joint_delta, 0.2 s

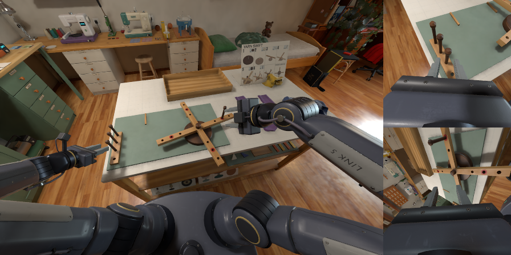R joints -29 -23 -12 124 164 -41 98, 372 -178 268, 62 34 -70, -74 -3 -67, 46. L joints 65 0 13 125 58 43 58, 375 383 112, 70 -28 -66, -37 -93 0, 34. Torso joints 426. Base. Camera 46 -6 634, 62 -5 -78, -8 -100 0

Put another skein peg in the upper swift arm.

L489520509501516473488500 B500500500
